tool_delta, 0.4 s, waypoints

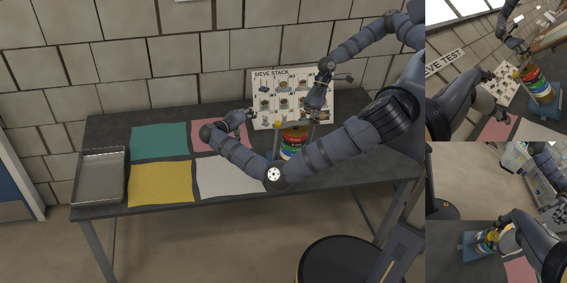R 401 1036 1215, 0 100 0, -46 0 -89, 21, tips 14 26 125, 24 61 126, 6 63 125, -10 42 56, -22 41 51. L 102 997 1120, 38 82 43, -54 58 -61, 96, tips 15 12 123, 21 -106 124, 4 -106 125, -13 -107 122, -28 -104 102. Base. Camera 1324, -2 69 72, 100 3 0

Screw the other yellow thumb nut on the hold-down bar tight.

R500500500500501549485t503520494i498490496m500490496r500500500l500500500 L500501500i500500500m500500500
